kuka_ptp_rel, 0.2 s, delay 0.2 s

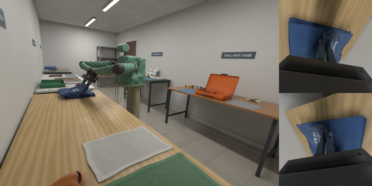R joints 88 47 -98 135 48 -85 3, 647 -127 930, 56 -2 -83, -83 3 -56, 7. L joints 91 39 -101 131 50 -84 5, 653 57 929, 55 -2 -84, 83 -3 55, 7. Torso joints 630. Base. Camera 1220 1661 1264, -65 -72 -24, -75 66 6

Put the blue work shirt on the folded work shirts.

R: PTP_REL {A1 -1.63, A2 -0.10, A3 -1.44, A4 1.60, A5 -3.23, A6 -0.84, A7 2.23}
R: GRIP(4.8)
L: PTP_REL {A1 -1.58, A2 -0.14, A3 -1.42, A4 1.61, A5 -3.18, A6 -0.89, A7 2.11}
L: GRIP(4.4)
SET_torso({t1 -1.2})
